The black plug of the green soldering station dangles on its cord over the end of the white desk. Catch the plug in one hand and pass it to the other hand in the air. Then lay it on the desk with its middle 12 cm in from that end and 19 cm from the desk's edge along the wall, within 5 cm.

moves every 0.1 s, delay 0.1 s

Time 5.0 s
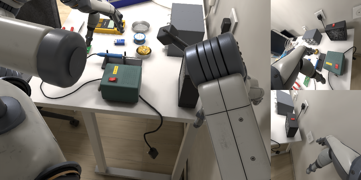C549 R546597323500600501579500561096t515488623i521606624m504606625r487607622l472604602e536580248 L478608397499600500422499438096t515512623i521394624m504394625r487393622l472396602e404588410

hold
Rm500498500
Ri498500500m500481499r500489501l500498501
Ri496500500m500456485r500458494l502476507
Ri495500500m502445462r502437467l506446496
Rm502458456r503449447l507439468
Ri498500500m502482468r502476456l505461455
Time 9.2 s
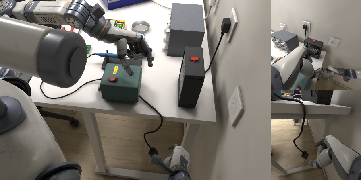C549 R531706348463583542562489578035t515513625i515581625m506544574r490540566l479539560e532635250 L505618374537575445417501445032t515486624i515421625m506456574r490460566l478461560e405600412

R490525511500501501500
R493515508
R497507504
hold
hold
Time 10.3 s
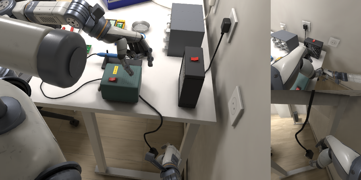C549 R526719357462583542563489577035t515513625i515581625m506544574r490540566l479539560e526648261 L505618374537575445417501445032t515486624i515421625m506456574r490460566l478461560e405600412

R492517511499500500500
R494512507
R496508505
R498504502
hold
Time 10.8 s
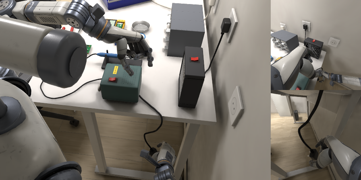C549 R523727363462583541563490577035t515513625i515581625m506544574r490540566l479539560e522654268 L505618374537575445417501445032t515486624i515421625m506456574r490460566l478461560e405600412

hold
Rt500506500i500495500
hold
Ri500495500
Rt500504500i500495500
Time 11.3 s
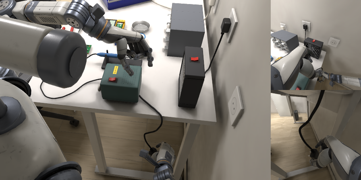C549 R522728363462583541563490577027t515518625i515577625m506544574r490540566l479539560e521654268 L505618374537575445417501445032t515486624i515421625m506456574r490460566l478461560e405600412

Rt500504500i500495500
Rt500504500i500495500
Rt500504500i500495500
Rt500504500i500495500
Rt500501500i500498500
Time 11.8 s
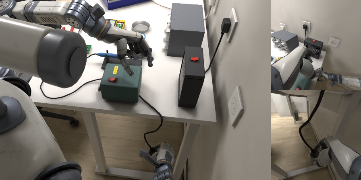C549 R522728363462583541563490577021t515522625i515571626m506544574r490540566l479539560e521654268 L505618374537575445417501445032t515486624i515421625m506456574r490460566l478461560e405600412

Rt501515496i502485496m500500498r500500499l500500499
Rt502530490i504471490m500500497r500500497l500500497
Rt504541483i506461482m500500497l501500497
Rt504539483m500500497r500500497
Rt504540482i507460481m500500497r500500497l501501498
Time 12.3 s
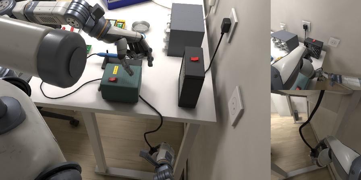C549 R523728363462583541563490577016t515525624i516569625m506544571r490540563l479539557e521654268 L505618374537575445417501445032t515486624i515421625m506456574r490460566l478461560e405600412

Rt504540483m500500497l501501498
Rt505539483m500500497r500500497l500500498
Rm500500497r500500497l500500498
hold
Rm500500497r500501497l500501498
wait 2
R500496497502500501500m500501498r500501499l500501499
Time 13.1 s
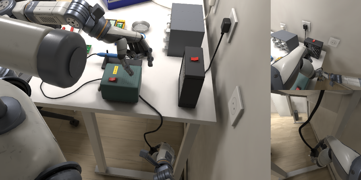C549 R523728363462583541563490577016t515525624i516569625m506544564r490541557l479541552e521654268 L505618374537575445417501445032t515486624i515421625m506456574r490460566l478461560e405600412

R500491493504500503500
R499484486506501507500
R498476480508502510500r499501499l500500499
R498470476510502512500
R497467476512502513500
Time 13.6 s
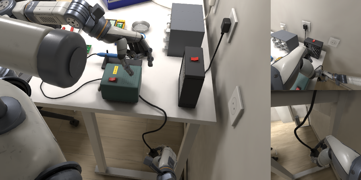C549 R522717355453571552566489574017t515525624i516569625m506545563r490542556l478542551e523649256 L505618374537575445417501445032t515486624i515421625m506456574r490460566l478461560e405600412

R497464480512502513500
R497461486512503513500
R496458492513503514500
R496457496513503514500
R496457499512503513500t507539483r500501500
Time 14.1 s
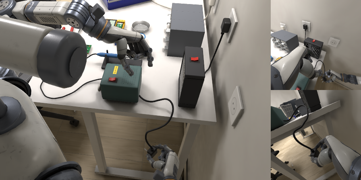C549 R519694348442544568572490568017t514526624i516569625m506545563r490542556l478542551e524642243 L505618374537575445417501445032t515486624i515421625m506456574r490460566l478461560e405600412

R496457499512503513500
R496456499513504513500
R496457499513504513500
R495457500513503513500
R495458501512503513500e491501492
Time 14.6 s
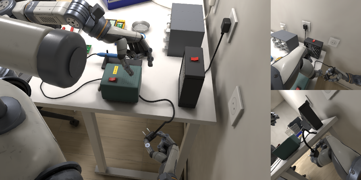C549 R517669348440512579579494561017t515525624i516569625m506545563r490543556l478542551e521638236 L505618374537575445417501445032t515486624i515421625m506456574r490460566l478461560e405600412

R496458504513503513500
R496459508514502513500
R496459514514502512500
R496459517514501511500
R496460519514501511500
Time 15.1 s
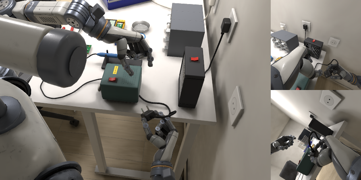C549 R515647353443481580582498557017t516525624i516569625m506545563r490543556l478542551e518642236 L505618374537575445417501445032t515486624i515421625m506456574r490460566l478461560e405600412

R497461519514501510500t504541481i507458480
R497467517512501509500
R498474514509501507500
R499482509506501505500
R499491504503500502500
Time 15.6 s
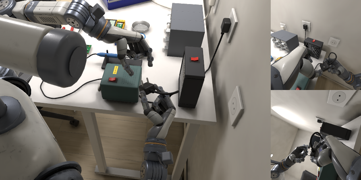C549 R513628362450455574583499556016t516526624i514570625m506545563r490543556l478542551e513654247 L505618374537575445417501445032t515486624i515421625m506456574r490460566l478461560e405600412

R500497501
R500499500501500500500
hold
hold
L501504497501499502500
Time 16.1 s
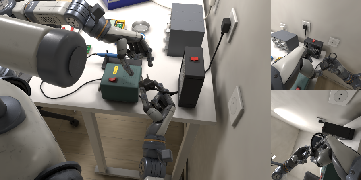C549 R513627362450453573583499556016t516526624i514570625m506545563r490543556l478542551e512655248 L505618374537575445417501445032t515486624i515421625m506456574r490460566l478461560e405600412

L503508493503498504500
L505512489504497504500
L506515487504497504500e520495502
L505515489502498503500
L505512492t500494500i500505500
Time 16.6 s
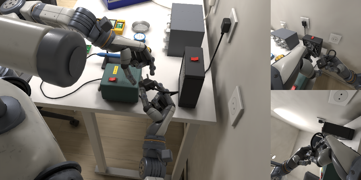C549 R513627362450453573583499556016t516526624i514570625m506545563r490543556l478542551e512655248 L507625369534580451419498441033t515486624i515421625m506456574r490460566l478461560e413598413

L503508495
Li500505500
L500501500t500496500i500504500
Lt500496500i500504500
L500500500i500504500
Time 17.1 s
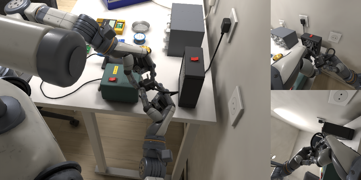C549 R513627362450453573583499556016t516526624i514570625m506545563r490543556l478542551e512655248 L508627368534580451419498441023t515480624i515427625m506457574r490460566l478461560e414599413

Lt500501500i500504500
L500500500501500500500i500504500
Li500504500
Li500504500
Lt500492499i501507499r500500499l500500499
Lt502475494i503522493m500500497r500500497l500500497
Lt504462486i506534484l501500497
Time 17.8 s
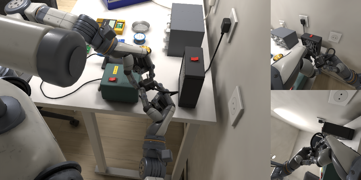C549 R513627362450453573583499556016t516526624i514570625m506545563r490543556l478542551e512655248 L508627368534581452419499441021t515480624i515432625m506457574r490460566l478461560e414599413

Lt504460484i506538481m500500497r500500497
Lt504459483i507539481m500500497r500500497l501499498
Rt503540483i508458481 Li507538481m500500497l501500498
Rt502530489i506468488m500500503r500499502l500499501 Lm500500497r500500497l500500498
Rt500509497i502489497m500499506r500499504l501498506 Lm500500497r500500497l500500498
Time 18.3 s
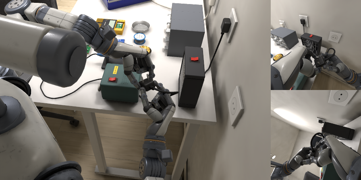C549 R513627362450453573583499556016t516526624i514570625m506545563r490543556l478542551e512655248 L508627368534581452419498441017t515477624i516433625m506456569r490460561l479460556e414599413

Rt499493500i501504500m500497509r500497507l501498505
Rt499491500i501507500m500500504r500498507 Lm500500497r500499497l500499498
Rt499491501i501507500m500500502r500499505l500500502
Rt499495500i500504500m500501504 Lm500500497l500499498
Rt500499500i500501500r500500502l500500502
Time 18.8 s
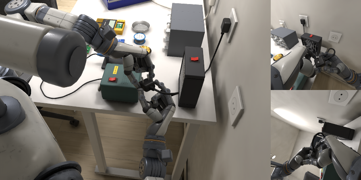C549 R513627362450453573583499556027t515518624i515576625m506543570r490540564l478539556e512655248 L508627368534581452419498441017t515477624i515433625m506456565r490459558l478459553e414599413

R500501500t500495500i500505500r500500501 Lm500499498r500499499
R503504496t500494500l501500502
R507507490499500500500t500495500 L501499500
R513512481i500502500 L503500503501501502500r499499499l500499499
R517517475 L506501508503501504500
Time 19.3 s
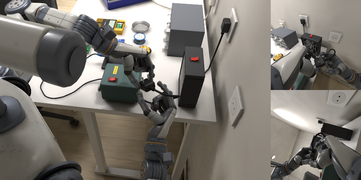C549 R515629359450454573583499556036t515511624i515582625m506543574r490540566l479539559e515651244 L508627368533581452419498441018t515477624i515433625m506455562r490458557l478459552e415599413

R520519471 L512502515505501506500
R519518470i500502500 L517503522508501509500
R515514477 L519507528510501510500
R508509486i500501500 L520513530511500510500
R503504495 L518519530512499510500
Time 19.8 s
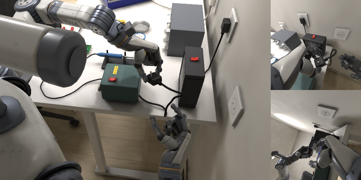C549 R524637346450454573583499556038t515511624i515583625m506543574r490540566l479539559e519641236 L515630378521590461419494442018t515477624i515433625m506455562r490458556l478458551e424597413

Ri500499500 L515523530512498509500
L513526529512498507500e516499497
L512528526510498506500
L510528521508498505500
L507530516506498503500
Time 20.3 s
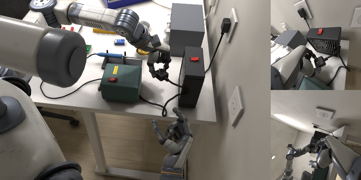C549 R525638345450454573583499556038t515511624i515583625m506543574r490540566l479539559e519641235 L522643395506598480421493439018t515477624i515433625m506455562r490458556l478458551e435597412

R500500500 L505528511
L503525506501499500500
L502518503
L502512501501500500500t508460483r500499500
hold
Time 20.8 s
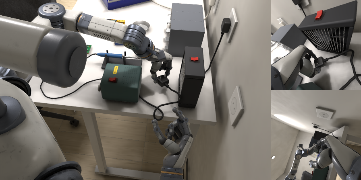C549 R525638345450454573583499556038t515511624i515583625m506543574r490540566l479539559e519641235 L524657400503599485422493438017t512477624i516433625m506455562r490458556l478458551e438603411

L500501500
hold
hold
Lt509460483
hold
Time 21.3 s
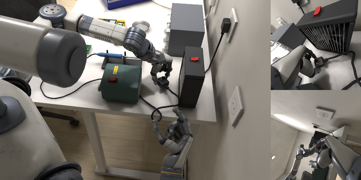C549 R525638345450454573583499556038t515511624i515583625m506543574r490540566l479539559e519641235 L525658400503599486422494438017t513477624i516433625m506455562r490457556l478458551e438603411

hold
L500501500
L500503500
L500505500
L501505500
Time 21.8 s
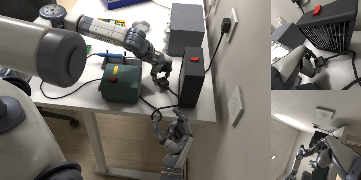C549 R525638345450454573583499556038t515511624i515583625m506543574r490540566l479539559e519641235 L524659400503599486422494438018t515477624i516433625m506455562r490457556l478458551e438604411

L501505500
L500505500
L500504500
L500504500
L500505500
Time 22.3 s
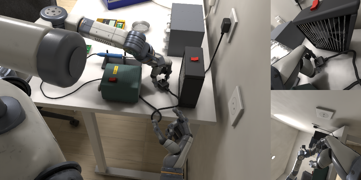C549 R525638345450454573583499556038t515511624i515583625m506543574r490540566l479539559e519641235 L525662400503599486422494438018t515477624i516433625m506455562r490457556l478458551e438605411

L500505500
L500500500
hold
L500500500
hold
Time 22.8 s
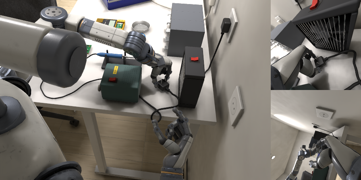C549 R525638345450454573583499556038t515511624i515583625m506543574r490540566l479539559e519641235 L525662400503599486422494438018t516477624i516433625m506455562r490457556l478458551e438605411

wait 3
Lt504474492i504524491
Lt500495499i500504499
Lt500502500i499498500
Lt500504500i498497500
Lt501508500i499492500m500500502r500501501l500501501
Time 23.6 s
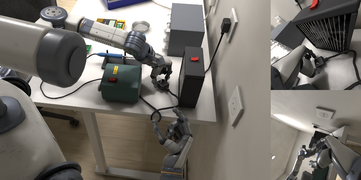C549 R525638345450454573583499556038t515511624i515583625m506543574r490540566l479539559e519641235 L525662400503599486422494438020t515479624i516432625m506455562r490457556l478458551e438605411

Li500490500m500501506r500500503l501503503
Li500491500m500500507r500502506l501503504
Lt500499500i500498500m500500506r500501503l501501505
L500498500t500502500i500498500m500500506r500503504l500500503
L499492500t500501500r500502504l500500502
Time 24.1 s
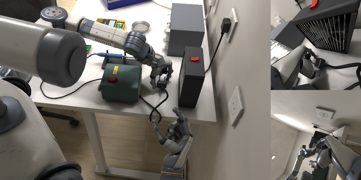C549 R525638345450454573583499556038t515511624i515583625m506543574r490540566l479539559e519641235 L525662400503599486422494438032t515486624i515421625m506456570r490459561l479461556e438605411

L499483499l500500502
L498474498m500500501
L496466498m500500501r500499501l501500502
L492460496r500499501
L488458494r500499501
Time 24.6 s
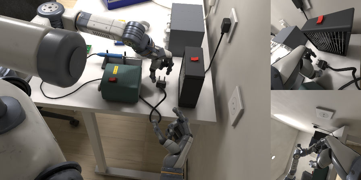C549 R525638345450454573583499556038t515511624i515583625m506543574r490540566l479539559e519641235 L524651400504599486422494437034t515487624i515420625m506456574r490461565l478461558e437601411

L485459492l500500501e491478500
L486465493
L490478495
L495489498
hold
